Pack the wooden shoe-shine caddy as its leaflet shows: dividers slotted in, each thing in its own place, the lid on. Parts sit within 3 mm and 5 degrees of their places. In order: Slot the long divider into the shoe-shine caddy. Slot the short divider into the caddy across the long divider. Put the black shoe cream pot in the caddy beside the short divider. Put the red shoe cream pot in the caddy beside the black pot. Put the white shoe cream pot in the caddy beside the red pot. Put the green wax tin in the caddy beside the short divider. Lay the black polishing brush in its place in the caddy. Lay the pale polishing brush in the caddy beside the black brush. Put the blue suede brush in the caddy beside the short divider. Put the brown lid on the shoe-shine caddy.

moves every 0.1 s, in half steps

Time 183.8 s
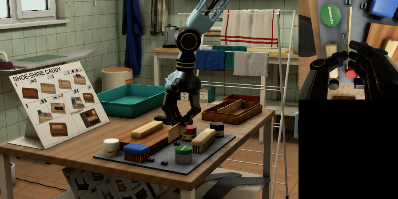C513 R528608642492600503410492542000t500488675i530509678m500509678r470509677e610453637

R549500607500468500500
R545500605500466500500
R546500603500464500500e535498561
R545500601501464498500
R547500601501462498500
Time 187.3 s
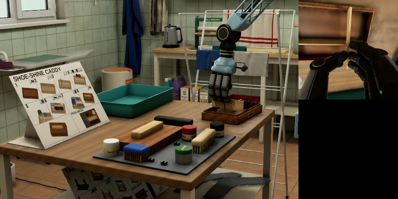C513 R579615756490599494443489419000t500488675i530509678m500509678r470509677e653470703

R501502503
R503500503
hold
R502502501
R501506498
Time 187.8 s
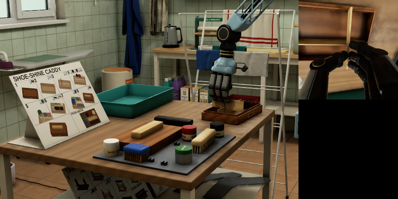C513 R580615756490599494442489419000t500488675i530509678m500509678r470509677e653470703

R501508498
R501508498
R501506498
R499504497
R498504495
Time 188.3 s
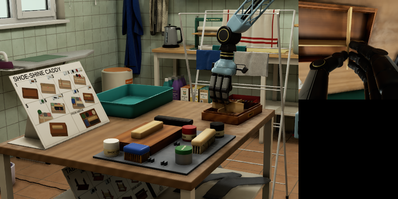C513 R580617756489599494443489419000t500488675i530509678m500509678r470509677e652471704

hold
hold
R500504500
R501504503
hold
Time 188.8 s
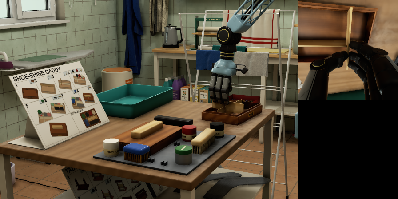C513 R580617756489599494443489419000t500488675i530509678m500509678r470509677e652471703

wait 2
R500502500
R500498500i500484492m500484492r500486494
R500496500
R500494500
hold
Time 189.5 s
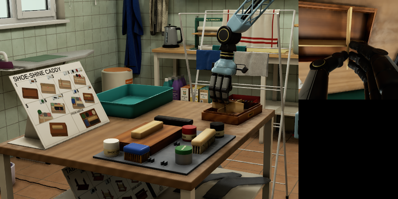C513 R580616756489599494443489419000t500488675i530509677m500509678r470509677e652470703

hold
hold
hold
R498498499497500501500
R498500499
R497502501497500501500
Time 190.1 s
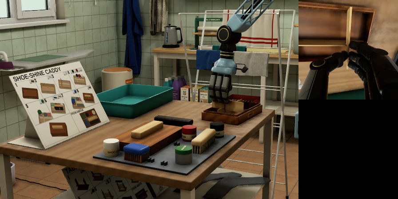C513 R580616756489599493443488419000t500488675i530509677m500509678r470509677e653471704

R499506502
R501504503
R503502503
hold
R501502503
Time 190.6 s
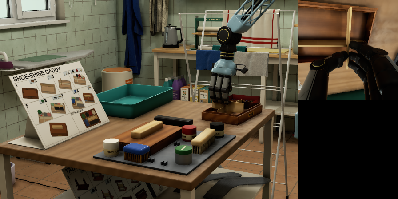C513 R580617756489599492443487419000t500488675i530509677m500509678r470509677e653471705

R500502500
R499504497
hold
hold
hold
R499500502498500499500
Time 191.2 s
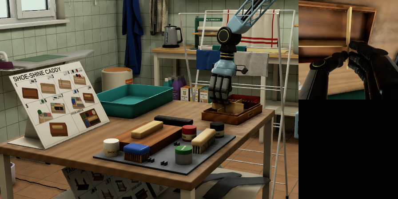C513 R579617756489599492443487419000t500488675i530509677m500509678r470509677e653472705

R496504505496500494500
R495506507494500494500
R497508503
R500506500
R500506494
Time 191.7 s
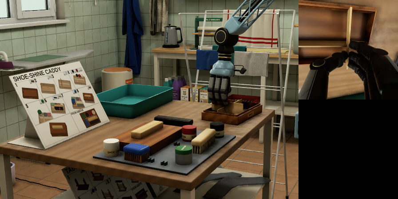C513 R579619757492599489442486420000t500488675i530509677m500509678r470509677e651474707

hold
hold
R500500500
R501506503
R501510503
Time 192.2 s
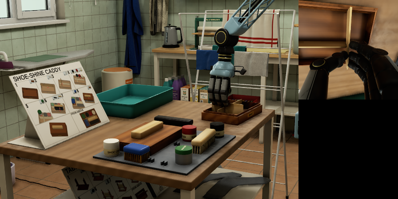C513 R579620756492599489442487419000t500488675i530509677m500509678r470509677e651474707

R501512503
R500510500
R500510500
R500512500
R500512500
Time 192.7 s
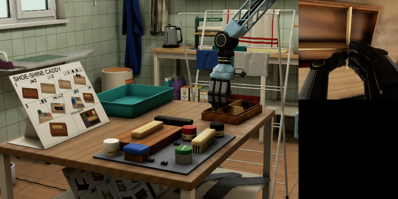C513 R579623756492599489442486420000t500488675i530509677m500509678r470509677e650476709

R500512500
R500510500
R500506500
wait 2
Rt500517492i500491497m500490496r500491497
R500502500500498500500t500503499i500498500m500498500r500498500
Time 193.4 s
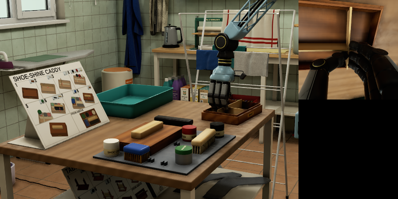C513 R579624756492599489442486420000t500488675i530509677m500509678r470509678e650477710

Rt500499500i500501500m500501500r500501500
hold
R500502500t500500499i500500499m500501499r500501499
R500498500t500499499i500501499
R500484500t500496500i500504500m500504500r500504500
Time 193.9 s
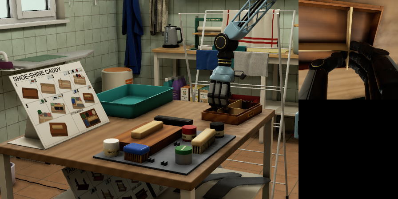C513 R579624756492599489443486419003t500486675i530512678m500511678r470511677e650477710

R500472500t500494500i500506500m500507500r500506500
R501464498m500505500
R501468498
R500478500t500499501r500501501
hold
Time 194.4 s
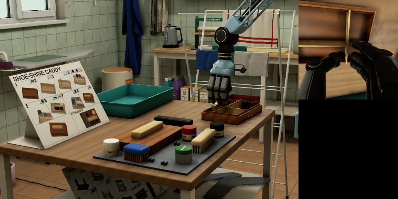C513 R579618756492599490443487419014t500480675i530517678m500517678r470517677e651473706

hold
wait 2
Rt500497502i500506502m500504502r500506502
Rt500479506i500528506m500521506r500530506
Rt500458507i500559504m500547506r500559503
Rt500441501i500586486m500558500r500582488
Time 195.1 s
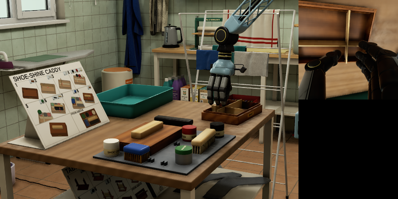C513 R579617756492599489443486419053t500463682i530546684m500539684r470547685e651473706

Rt500448495i500571479m500552494r500567481
Rt500465493i500546477r500539482
Rt500480494i500521485r500518489
Rt500489496i500511491r500515488
Rt500495498r500511491
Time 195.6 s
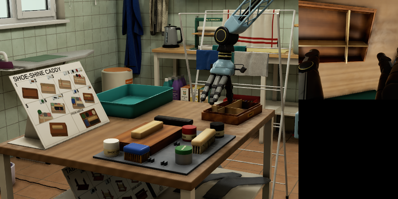C513 R579617756492599489443486419153t500409677i530622659m500590678r470619662e651473706

R498492493t500502499m500497500
R495476479t500507500m500493500
R490468452502496501500t500509500m500491500
R484476420503488499500t500510499m500490499
R480490395503480497500t500509499m500490499
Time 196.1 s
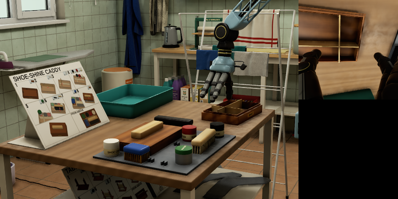C513 R577613747492599490446487417139t500417677i530625657m500580679r470621661e651468700

R477496390503472497500t500508499m500490499
R478498388505468498500t500507500m500490500
R478500388506464496500t500506500m500490500
R476500388506464496500t500507500m500489500
R474498387505462498500t500508500m500489500
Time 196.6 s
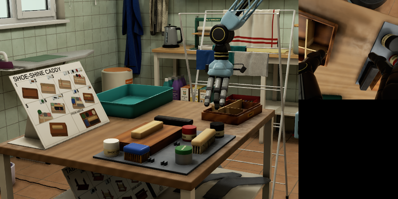C513 R572612719498600494471494405112t500428676i530625657m500563678r470621661e645460687

R478500388505462498500t500508499m500489500
R478500388507464498500t500508499m500489500
R478500388506468500500t500508500m500489500
R478500388504472499500t500509500m500488500
R482504402503478499500t500510500m500488500
